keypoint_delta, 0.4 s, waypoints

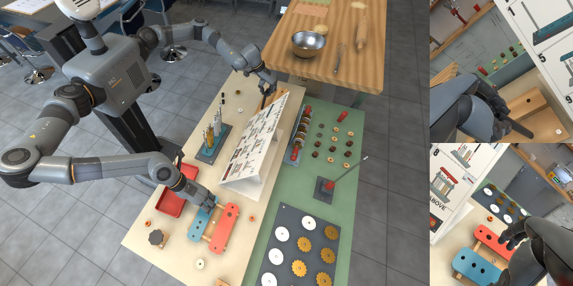R -90 725 212, -1 100 0, 89 0 -45, 70, tips 17 3 124, 28 90 125, 6 90 124, -16 90 121. L 230 723 758, 0 100 0, -95 0 31, 7, tips 17 -35 123, 25 -59 125, 6 -57 125, -13 -52 121. Base. Camera 857, -4 85 53, 100 5 0

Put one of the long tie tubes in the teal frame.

R500500500503500497495500502t500500500i500500500m500500500r500500500 L498449499506500497493500501t502485495i499509497m500506498r500499500
